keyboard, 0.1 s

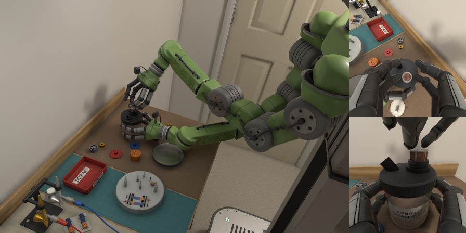R -95 777 946, -92 12 38, 38 0 93, 73, tips 18 -44 146, 18 45 147, -18 46 146, -18 -45 146. L -90 675 955, -52 78 -33, -54 0 84, 30, tips 18 22 146, 18 -23 147, -18 -23 147, -18 23 147. Base. Camera 828, 7 60 80, 99 -12 0

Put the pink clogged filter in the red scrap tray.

R> x15 L> f3 x6 thumb 0 1 0 index 0 -1 0 middle 0 -1 0 ring 0 1 0
